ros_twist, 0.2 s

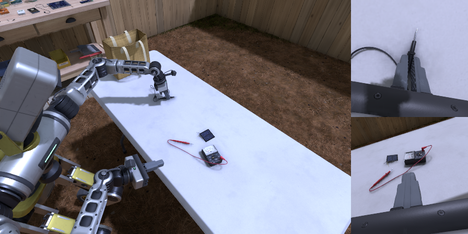R 482 49 128, 79 56 -27, 58 -82 0, 0. L 438 570 14, 28 6 -96, 22 -97 0, 7. Camera 596 -348 804, -9 69 -72, 99 11 -2

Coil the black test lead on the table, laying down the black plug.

right_twist: {linear: {x: 0.000, y: 0.000, z: 0.000}, angular: {x: 0.00, y: 0.00, z: 0.00}}
right_gripper: {position: 0.000}
left_twist: {linear: {x: 0.039, y: 0.026, z: 0.000}, angular: {x: -0.01, y: 0.01, z: 0.70}}
left_gripper: {position: 0.000}
